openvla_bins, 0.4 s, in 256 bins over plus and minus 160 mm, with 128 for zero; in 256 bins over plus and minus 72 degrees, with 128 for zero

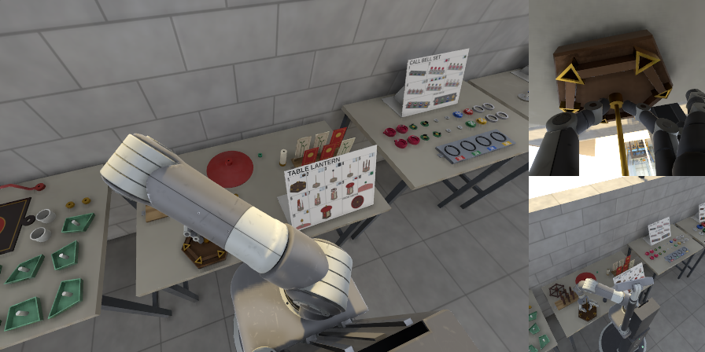R -242 255 888, 19 87 44, 98 -20 -3, 20, tips 0 -23 175, 30 115 164, 0 19 176, -30 116 164. Base. Camera 1679, 0 -58 -81

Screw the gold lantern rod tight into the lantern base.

129 128 128 128 151 165 8 128 126 129 128 120 134 128 131 130 128 119 134 128 128 128
